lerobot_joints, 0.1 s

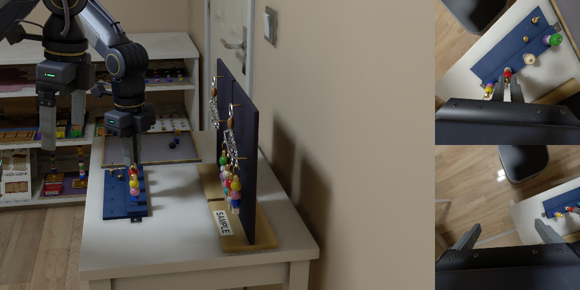R joints 1 7 -4 99 -19 80 18, 377 -312 268, -11 2 -99, 30 95 -2, 110. L joints -25 57 10 80 -30 59 6, 485 -56 93, 0 0 -100, 70 71 0, 11. Torso joints 515. Base. Camera 486 -1196 594, 15 91 -38, 99 -16 0
{"right_j1.pos": 1.1, "right_j2.pos": 6.8, "right_j3.pos": -4.0, "right_j4.pos": 98.5, "right_j5.pos": -19.3, "right_j6.pos": 80.3, "right_j7.pos": 18.0, "right_grip.pos": 100, "left_j1.pos": -25.2, "left_j2.pos": 56.6, "left_j3.pos": 10.2, "left_j4.pos": 79.9, "left_j5.pos": -30.0, "left_j6.pos": 59.1, "left_j7.pos": 6.0, "left_grip.pos": 10, "t1.pos": 515.3, "forward.pos": 0.0, "left.pos": 0.0, "turn_left.pos": 0.0}

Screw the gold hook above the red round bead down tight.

{"right_j1.pos": 1.1, "right_j2.pos": 6.8, "right_j3.pos": -4.0, "right_j4.pos": 98.5, "right_j5.pos": -19.3, "right_j6.pos": 80.3, "right_j7.pos": 18.0, "right_grip.pos": 100, "left_j1.pos": -21.8, "left_j2.pos": 57.4, "left_j3.pos": 15.8, "left_j4.pos": 79.9, "left_j5.pos": -35.3, "left_j6.pos": 60.8, "left_j7.pos": -18.2, "left_grip.pos": 0, "t1.pos": 515.3, "forward.pos": 0.2, "left.pos": 0.0, "turn_left.pos": 0.0}
